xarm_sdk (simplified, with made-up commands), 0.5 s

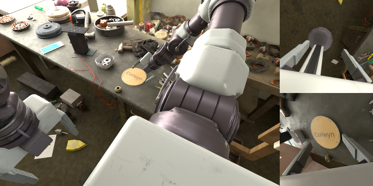R 368 -581 52, 56 -4 -83, -83 6 -56, 96. L 303 -62 288, 0 0 -100, 0 -100 0, 104. Camera 90 -70 625, 30 -54 -79, -87 -49 0
right.set_servo_cartesian([368.0, -581.2, 52.2, -146.0, 0.1, -94.3])
right.set_gripper_position(786)
left.set_servo_cartesian([303.2, -61.8, 288.1, -179.9, 0.1, 0.1])
left.set_gripper_position(850)

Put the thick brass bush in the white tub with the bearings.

right.set_servo_cartesian([376.3, -565.9, 61.2, -145.9, -3.8, -88.3])
right.set_gripper_position(483)
left.set_servo_cartesian([303.4, -61.8, 288.0, -179.9, 0.0, 0.1])
